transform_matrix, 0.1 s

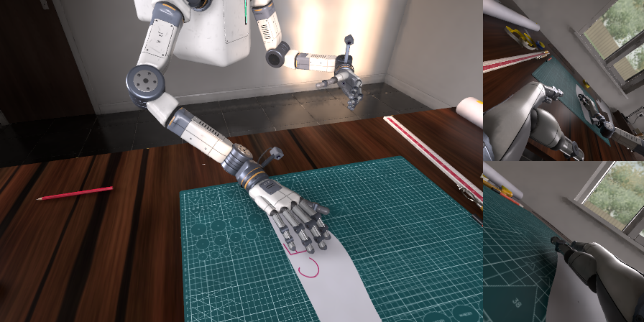R 510 -394 -26, 57 -20 -80, 75 -28 60, 11, tips 69 88 87, 29 110 120, 6 117 126, -18 110 121, -42 93 104. L 416 56 115, -30 -95 -11, -95 29 7, 96, tips 15 12 123, 21 -106 124, 4 -106 125, -13 -107 122, -28 -104 102. Camera 621 -765 447, -46 66 -59, 84 55 -3
right matrix: 0.342 0.748 0.570 0.510 0.940 -0.280 -0.196 -0.394 0.012 0.602 -0.798 -0.026; gripper: 0.011; thumb: 0.069 0.088 0.087; index: 0.029 0.110 0.120; middle: 0.006 0.117 0.126; ring: -0.018 0.110 0.121; little: -0.042 0.093 0.104
left matrix: 0.037 -0.953 -0.300 0.416 -0.128 0.293 -0.948 0.056 0.991 0.073 -0.111 0.115; gripper: 0.096; thumb: 0.015 0.012 0.123; index: 0.021 -0.106 0.124; middle: 0.004 -0.106 0.125; ring: -0.013 -0.107 0.122; little: -0.028 -0.104 0.102

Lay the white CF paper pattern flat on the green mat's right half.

right matrix: 0.366 0.746 0.556 0.494 0.930 -0.305 -0.204 -0.436 0.017 0.592 -0.806 -0.029; gripper: 0.009; thumb: 0.069 0.087 0.087; index: 0.029 0.109 0.120; middle: 0.005 0.113 0.127; ring: -0.018 0.107 0.122; little: -0.042 0.094 0.104
left matrix: 0.037 -0.953 -0.300 0.416 -0.129 0.293 -0.947 0.056 0.991 0.074 -0.112 0.114
